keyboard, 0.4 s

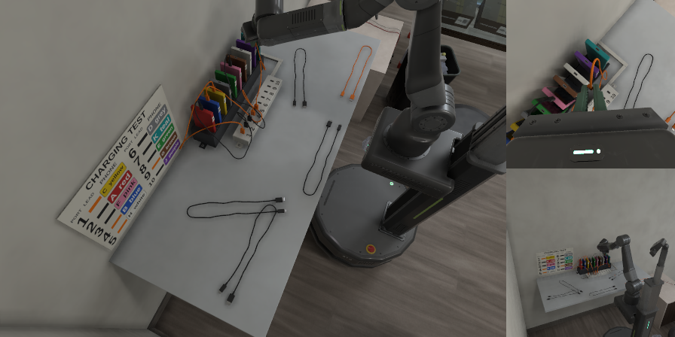R 9 760 874, -16 89 42, 93 0 36, 9. Base. Camera 991, 0 89 46, 100 0 0

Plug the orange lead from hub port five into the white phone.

> a36 f19 w19 i2 q2 j1 x9
